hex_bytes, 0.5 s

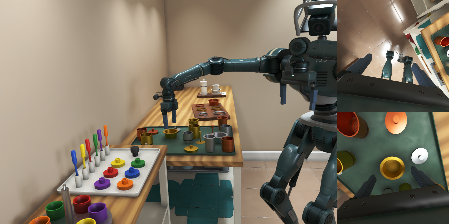R -20 455 1468, -1 100 -1, 41 1 91, 96. L 456 285 1063, 0 100 0, -53 0 85, 110. Base. Camera 536, -2 26 97, 100 7 0

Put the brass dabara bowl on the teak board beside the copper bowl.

7F67F58DF8008008001F9800800800800800800000800800800
